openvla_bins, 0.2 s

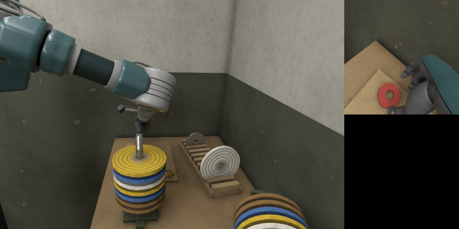R -158 106 1027, -9 94 33, -27 -34 90, 40, tips 15 9 125, 15 84 126, 6 43 74, -10 40 66, -22 39 59. Base. Camera 527, 4 -93 -36

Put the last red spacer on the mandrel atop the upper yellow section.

128 129 129 128 128 128 105 128 128 128 128 128 128 128 128 128 128 128 128 128 128 128 128 128 128
